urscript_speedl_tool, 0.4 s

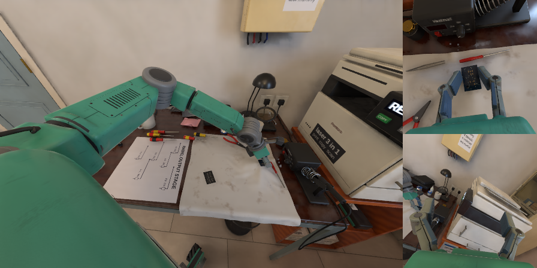R 508 94 60, 6 7 100, 95 -31 -4, 116. L 289 480 382, 56 83 3, 5 1 -100, 34. Base. Head 36 40. Camera 531, 0 64 76, 100 0 0

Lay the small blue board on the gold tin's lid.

speedl(in_tool([0.000, 0.000, 0.000, 0.00, 0.00, 0.00]), a=5) # right
rq_move(0) # right
speedl(in_tool([0.011, 0.001, -0.016, 0.00, 0.00, 0.00]), a=5) # left
rq_move(193) # left
set_base([0.000, 0.000, 0.000])
set_head([0.00, 0.00])
